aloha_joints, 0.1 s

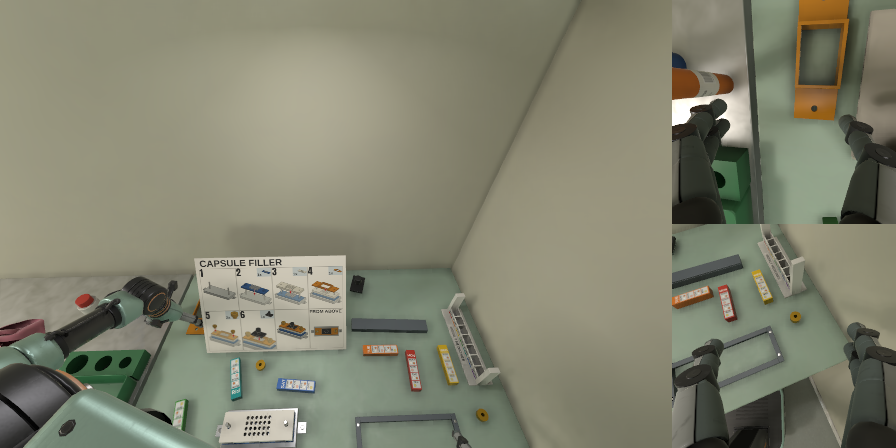R joints -55 5 139 -1 -41 96, 297 -246 163, 68 0 -73, 0 -100 0, 126, tips 0 -75 146, 12 74 147, -12 74 147. L joints -24 59 86 46 -55 109, 342 610 64, 15 22 -96, 29 -94 -17, 119, tips 0 68 145, 12 -67 146, -12 -67 147. Torso joints 915. Base. Camera 129 29 823, 70 23 -67, 32 -95 0
[-0.414, 1.029, 1.498, 0.800, -0.962, 1.909, 0.94, 0.000, 0.068, 0.145, 0.012, -0.067, 0.146, -0.012, -0.067, 0.147, -0.955, 0.095, 2.426, -0.019, -0.722, 1.675, 1.00, 0.000, -0.075, 0.146, 0.012, 0.074, 0.147, -0.012, 0.074, 0.147, 0.915, 0.000, 0.000, 0.000]

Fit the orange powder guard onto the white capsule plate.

[-0.119, 0.907, 1.255, 0.859, -1.141, 1.643, 0.94, 0.000, 0.069, 0.145, 0.012, -0.067, 0.146, -0.012, -0.068, 0.147, -0.954, 0.095, 2.425, -0.019, -0.722, 1.675, 1.00, 0.000, -0.075, 0.146, 0.012, 0.074, 0.147, -0.012, 0.074, 0.147, 0.915, 0.000, 0.000, 0.000]
